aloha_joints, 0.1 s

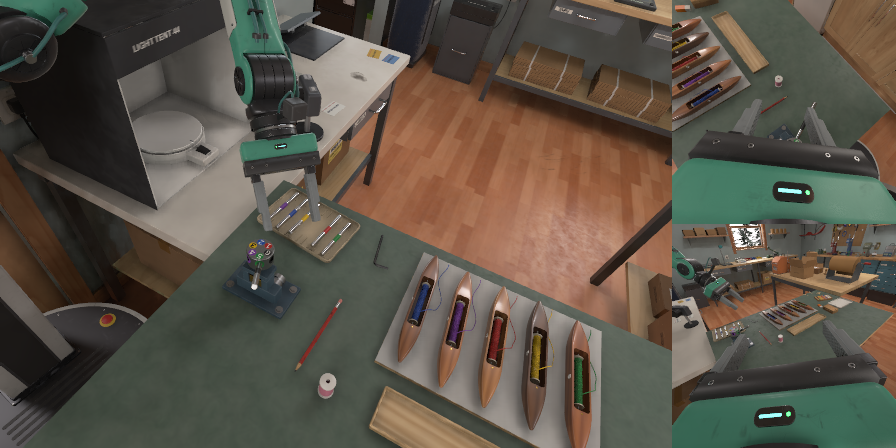R joints 28 27 -12 133 -112 65 -14, 519 -87 371, 50 85 -17, 87 -48 12, 110. L joints -14 123 -9 127 114 -7 167, 524 355 259, 58 -41 -70, -61 -79 -4, 64. Torso joints 664. Camera 766 24 697, -30 61 -73, 83 55 12
[-0.248, 2.154, -0.154, 2.217, 1.981, -0.117, 2.918, 0.58, 0.486, 0.470, -0.216, 2.326, -1.963, 1.127, -0.237, 1.00, 0.664]

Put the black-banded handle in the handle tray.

[-0.341, 2.281, -0.098, 2.216, 2.068, -0.169, 2.849, 0.49, 0.486, 0.470, -0.216, 2.327, -1.962, 1.127, -0.236, 1.00, 0.663]
